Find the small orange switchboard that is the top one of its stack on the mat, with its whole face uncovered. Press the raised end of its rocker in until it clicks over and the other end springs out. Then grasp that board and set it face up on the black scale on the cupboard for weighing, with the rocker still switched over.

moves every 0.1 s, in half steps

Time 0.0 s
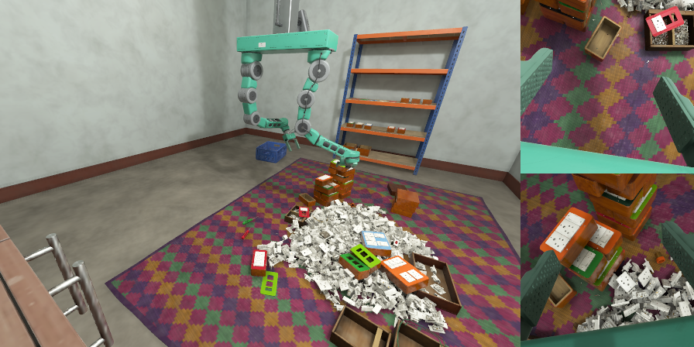C523 R666643632520557580598494480104e571564597 L581634699541580457427501431104e488564661

hold
B502503500
B509511500
B518522500
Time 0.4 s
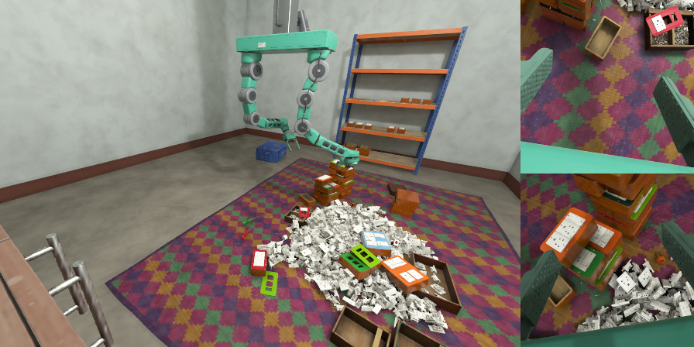C523 R666643634520557580598494480104e570564599 L580635700541580457427501431104e487564663

B526533500
B533542500
B537548500
B539551500
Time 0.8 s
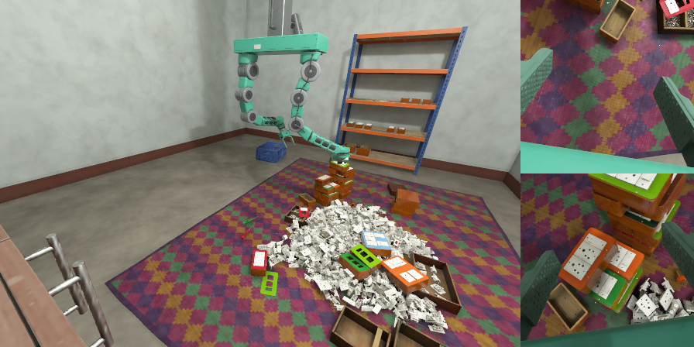C523 R659643654520557580598494480104e564564619 L573634720541580457427501431104e481564683

B539550500
B537546499
B532540499
B525532500
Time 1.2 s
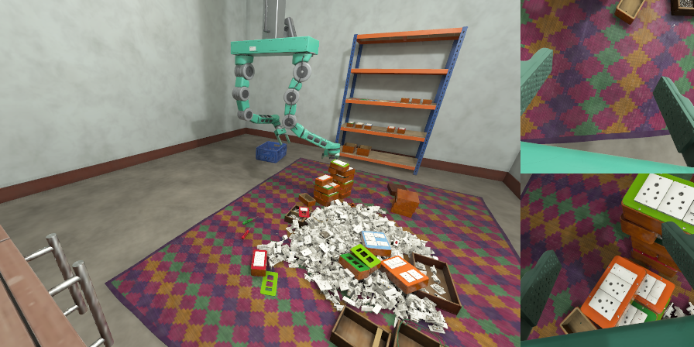C523 R650643681520556580598494480104e556564642 L565634747541581457427501432104e473564706

B516522500
B507510500
hold
hold
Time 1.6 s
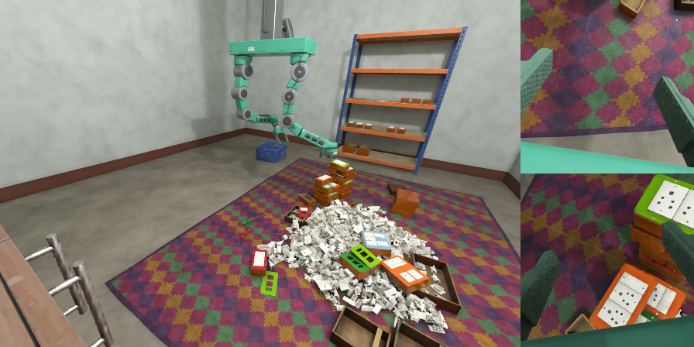C523 R648644685520557580598494480104e553564649 L562634751541580457427501431104e470564713

hold
hold
hold
hold
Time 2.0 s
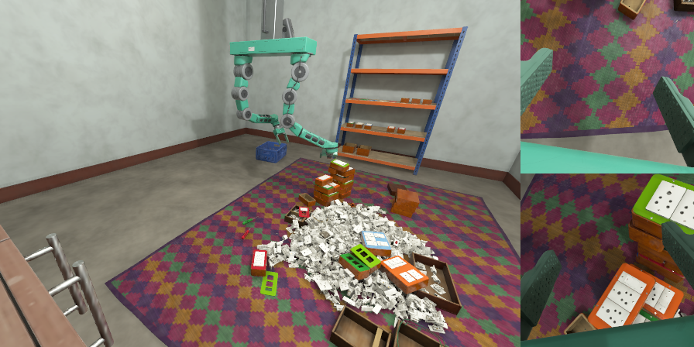C523 R649643684520557580598494480104e554564649 L563634750541580457427501431104e470564713

hold
hold
hold
hold
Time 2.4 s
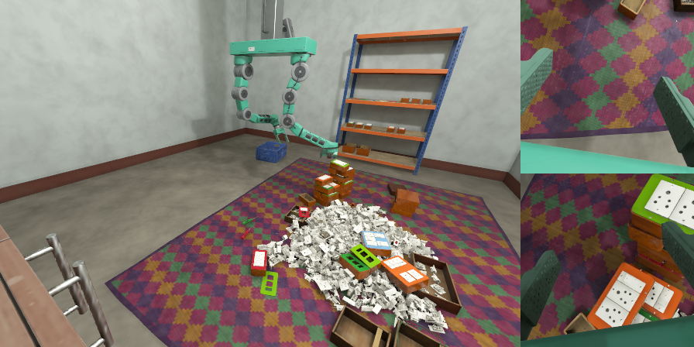C523 R649643684520557580598494480104e553564649 L563634750541580457427501431104e470564713

R498506501500504500500
R498512497498512501500
R496524493497522504500
R495532491498528505500
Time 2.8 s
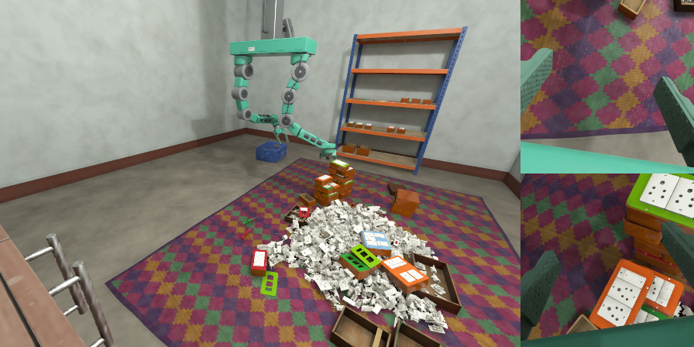C523 R649647683527558577595495469104e551564650 L563634750541580457427501431104e470564713

R493538492498534505500
R494538490497536504500
R493540488497538504500
R495538487497538504500
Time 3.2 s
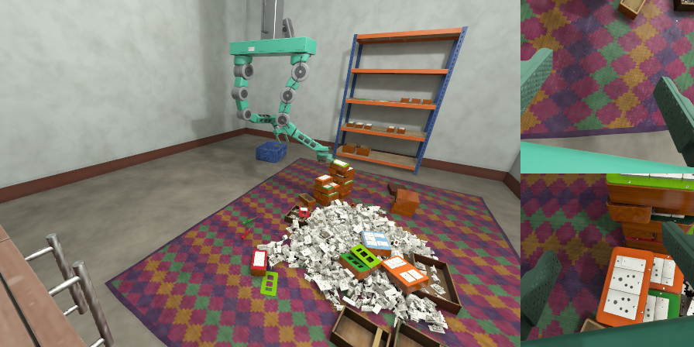C523 R647654681542560568586498449104e544562650 L563634750541580457427501431104e470564713

R493540488498536505500
R493540488497536506500
R495538487496536505500
R492536486497534504500
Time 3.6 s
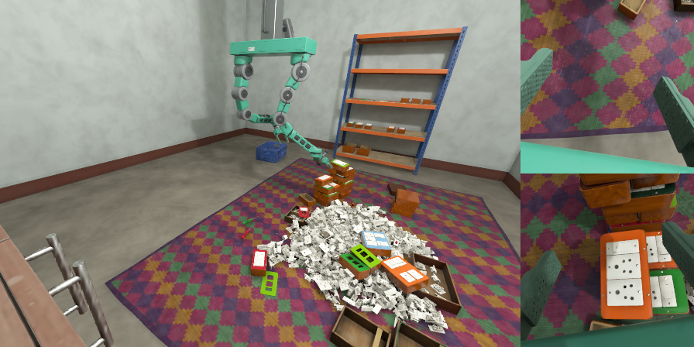C523 R646663678557563553568500427104e539561648 L563634750541580457427501431104e470564713

R491528489499526503500
R496516493499516503500
R500506496498508501500
R502502499
